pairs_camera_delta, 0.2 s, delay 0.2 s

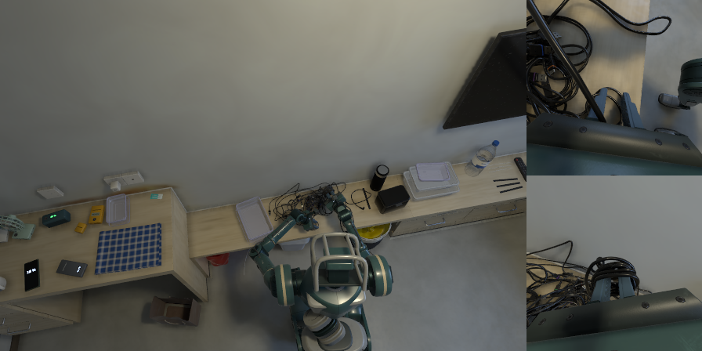R 377 88 2045, -31 -62 72, 76 -61 -20, 14. L 315 295 2094, 61 35 72, 12 85 -51, 26. Base. Camera 1998, -7 -50 -86

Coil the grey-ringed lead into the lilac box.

R: position x=+109 y=+70 z=+43 rotation rx=-21.8 ry=+31.9 rz=-2.1 grip=-14 | L: position x=-1 y=+6 z=+3 rotation rx=-0.9 ry=-10.7 rz=+8.2 grip=-2 | base forward=+0 left=+0 turn_left=+0.0
